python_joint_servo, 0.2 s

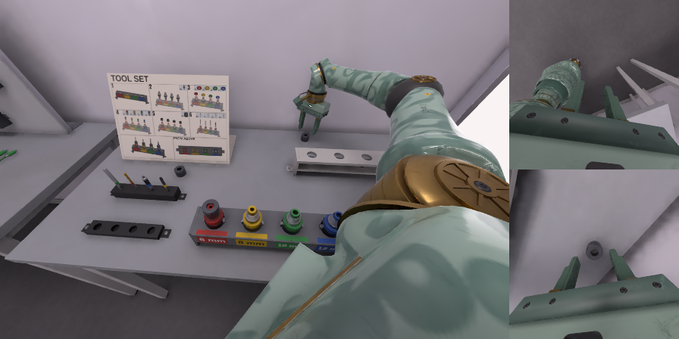R joints 106 82 -102 65 -118 102 -136, 423 -659 919, 0 0 -100, 100 -5 0, 55. L joints 151 95 -114 133 -133 146 -110, 308 399 1053, 0 0 -100, 100 -6 0, 35. Torso joints 274. Base. Head -46 46. Camera 149 -58 1310, 49 -50 -72, -72 -70 0
right.servo_j([1.842, 1.426, -1.776, 1.126, -2.056, 1.775, -2.372])
right.gripper.move(0.055)
left.servo_j([2.634, 1.654, -1.986, 2.316, -2.315, 2.555, -1.924])
left.gripper.move(0.035)
torso.move(0.274)
base.move(0.000, 0.000, 0.000)
head.move(-0.800, 0.799)

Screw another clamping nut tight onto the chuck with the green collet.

right.servo_j([1.778, 1.413, -1.783, 1.113, -2.004, 1.694, -2.338])
